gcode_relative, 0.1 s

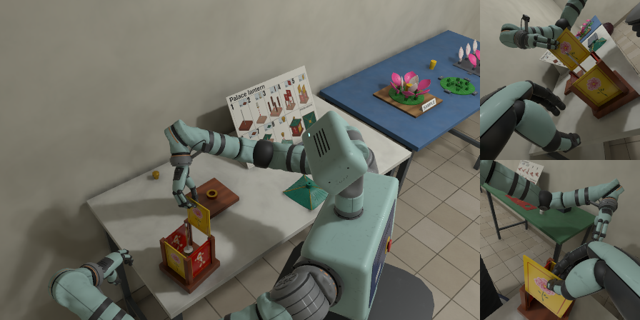R 472 37 249, -52 -3 -85, 6 100 -8, 0, tips 14 34 104, 18 45 103, 4 44 101. L 544 283 179, 2 -34 -94, -6 94 -34, 40, tips 13 -13 104, 18 -65 105, 4 -66 105. Base. Camera -27 749 1167, 34 -68 -66, -89 -46 2

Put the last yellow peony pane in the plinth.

T1 G91 G1 X-0.1 Y0.0 Z-8.3
T2 G91 G1 X0.0 Y0.0 Z0.0 A0.0 B0.0 C0.0 S39.6
